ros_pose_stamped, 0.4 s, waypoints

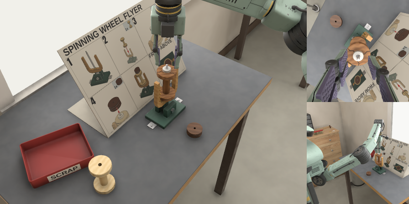R 766 -81 228, -1 0 -100, 86 51 0, 40. Base. Camera 409 510 763, 40 -58 -72, -83 -56 -1
pose: {position: {x: 0.7664, y: -0.0814, z: 0.2276}, orientation: {x: -0.495, y: -0.869, z: 0.000, w: 0.004}}
gripper: {position: 0.0399}
base: {forward: 0.0000, left: 0.0000, turn_left: 0.000}

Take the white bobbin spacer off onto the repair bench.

pose: {position: {x: 0.7674, y: -0.0821, z: 0.2060}, orientation: {x: -0.496, y: -0.869, z: 0.000, w: 0.000}}
base: {forward: -0.0001, left: 0.0002, turn_left: 0.000}
